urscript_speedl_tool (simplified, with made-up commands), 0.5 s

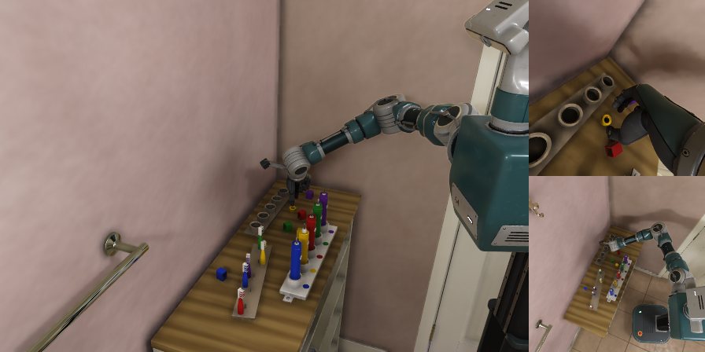R 107 795 1358, 0 100 0, 17 0 98, 36, tips 15 21 124, 23 72 125, 6 72 125, -10 40 66, -21 39 60. Base. Camera 1703, 0 46 89, 100 -1 0

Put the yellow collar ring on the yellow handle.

speedl(in_tool([0.000, 0.002, 0.026, 0.00, -0.01, 0.04]), a=5)
rq_move(159)
set_thumb([0.000, 0.000, 0.000])
set_index([0.000, 0.000, 0.000])
set_middle([0.000, 0.000, 0.000])
set_ring([0.000, 0.000, 0.000])
set_little([0.000, 0.000, 0.000])
set_base([0.000, 0.000, 0.000])
